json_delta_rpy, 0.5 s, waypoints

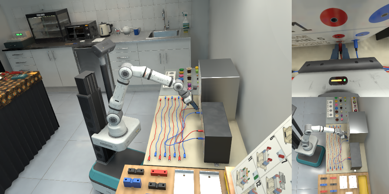R 647 220 53, 53 17 -83, 30 -95 0, 10. Base. Camera 998 -1059 909, -45 75 -49, 88 46 -11

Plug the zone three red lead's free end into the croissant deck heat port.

{"arm": {"position": {"x": 14.0, "y": 5.0, "z": -1.2}, "rotation": {"roll": 0.2, "pitch": -0.5, "yaw": 0.0}, "grip": 0.00}, "base": {"forward": 0.4, "left": 0.0, "turn_left": 0.0}}
